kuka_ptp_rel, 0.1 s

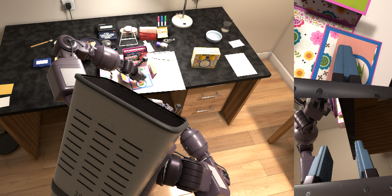R joints 68 38 -43 116 -98 19 48, 614 95 754, 17 99 0, 0 0 -100, 40. L joints -28 126 52 115 -117 22 43, 740 273 774, 53 -35 -77, -55 -84 1, 0. Torso joints 27. Camera -81 -234 1843, 52 30 -80, 54 -84 4

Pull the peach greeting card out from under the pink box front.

L: PTP_REL {A1 -0.08, A2 -0.01, A3 0.22, A4 0.42, A5 -0.72, A6 0.32, A7 0.81}
